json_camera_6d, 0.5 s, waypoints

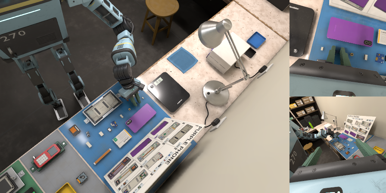R -550 17 611, 90 -5 44, 21 92 -34, 110. L -42 31 1077, 29 71 65, -71 61 -35, 17. Base. Camera 1027, 12 -39 -91
{"right": {"position": [-0.550, 0.017, 0.611], "rotation": [0.384, -0.396, -0.834, 0.211, 0.917, -0.339], "gripper": 0.110}, "left": {"position": [-0.042, 0.031, 1.077], "rotation": [0.643, 0.357, -0.678, -0.709, 0.613, -0.349], "gripper": 0.017}, "base": [0.000, 0.000, 0.000]}

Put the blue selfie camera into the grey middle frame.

{"right": {"position": [-0.550, 0.016, 0.610], "rotation": [0.383, -0.396, -0.834, 0.211, 0.917, -0.338], "gripper": 0.110}, "left": {"position": [-0.042, 0.031, 1.078], "rotation": [0.643, 0.357, -0.678, -0.709, 0.612, -0.350], "gripper": 0.015}, "base": [0.000, 0.000, 0.000]}
